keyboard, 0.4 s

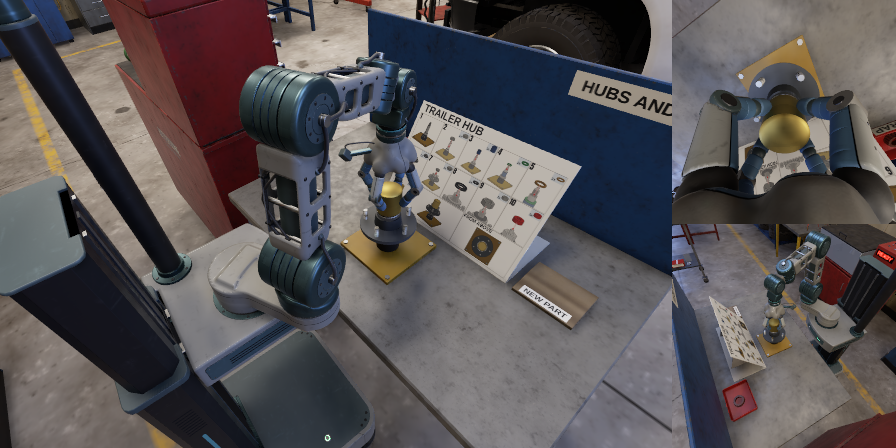R 78 562 651, 0 100 0, 55 0 84, 53, tips 0 -35 156, 36 0 156, 0 37 157, -36 0 157. Base. Camera 742, -6 70 71, 100 8 0

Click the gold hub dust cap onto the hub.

> a1 f21 x15
